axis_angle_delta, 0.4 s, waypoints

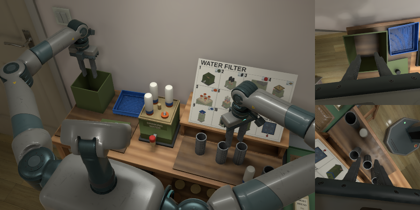R 513 -283 203, 0 0 -100, -72 69 0, 44. L 696 467 198, 0 0 -100, 6 -100 0, 46. Base. Camera -257 -295 1175, 64 27 -72, 35 -94 -4

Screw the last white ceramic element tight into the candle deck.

right position: -3.9 -8.5 -5.3; rotation: 0.00 0.01 1.00 41.5
left position: 0.0 0.0 0.0
base: 0.0 0.0 0.0
